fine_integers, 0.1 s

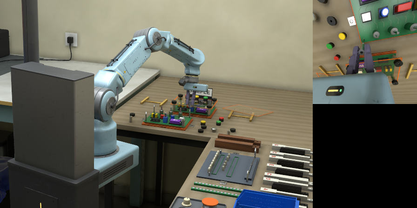R 680 -49 92, -25 -6 -97, -24 97 0, 12. Base. Camera -1338 -1069 775, 82 48 -30, 52 -85 4
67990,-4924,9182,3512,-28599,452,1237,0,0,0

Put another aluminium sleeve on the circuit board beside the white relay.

68028,-5022,8685,3508,-28605,481,0,5,-2,0
